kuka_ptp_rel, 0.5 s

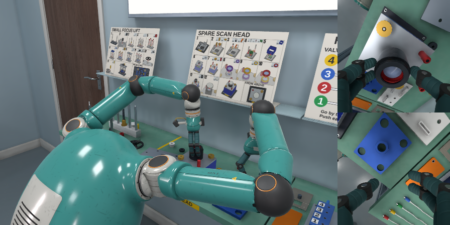R joints 133 120 -73 119 -65 107 -103, 369 -418 154, 1 0 -100, 71 -71 1, 48, tips 0 -33 145, 12 32 147, -12 32 146. L joints 154 25 -80 86 -64 85 125, 392 -162 159, 6 -11 -99, 87 50 0, 54, tips 0 35 145, 12 -36 147, -12 -36 147. Torso joints 279. Base. Camera -391 -673 651, 72 61 -34, 65 -76 0

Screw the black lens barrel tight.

R: GRIP(47.8)
L: PTP_REL {A1 3.66, A2 -3.78, A3 -5.45, A4 -7.65, A5 7.40, A6 3.17, A7 29.90}
L: GRIP(61.5)
L: SET_thumb({thumb_x 0.0, thumb_y 3.6, thumb_z 0.1})
L: SET_index({index_x 0.0, index_y -2.1, index_z 0.0})
L: SET_middle({middle_x 0.0, middle_y -2.8, middle_z 0.2})
